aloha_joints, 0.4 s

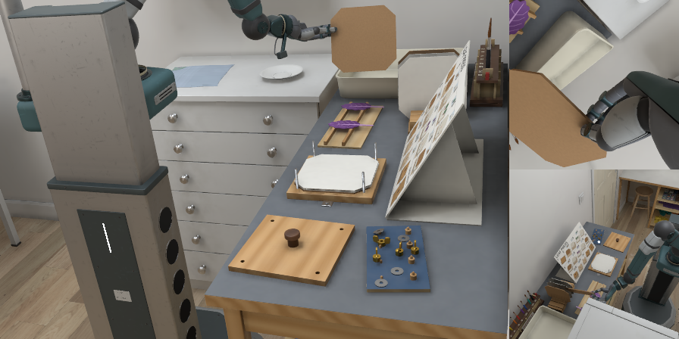R joints 39 36 124 -56 -109, 510 -417 262, 27 -96 0, 88 25 -40, 0, tips 16 42 122, 21 55 124, 2 55 124. Torso joints 723. Base. Camera -1201 -844 711, 83 35 -44, 33 -94 -12
[0.687, 0.622, 2.164, -0.974, -1.903, 0.00, 0.016, 0.042, 0.122, 0.021, 0.055, 0.124, 0.002, 0.055, 0.124, 0.723, 0.000, 0.000, 0.000]

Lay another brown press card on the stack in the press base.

[0.786, 0.456, 2.344, -0.774, -2.116, 0.00, 0.020, 0.073, 0.105, 0.019, 0.034, 0.113, 0.004, 0.043, 0.118, 0.723, 0.000, 0.000, 0.000]
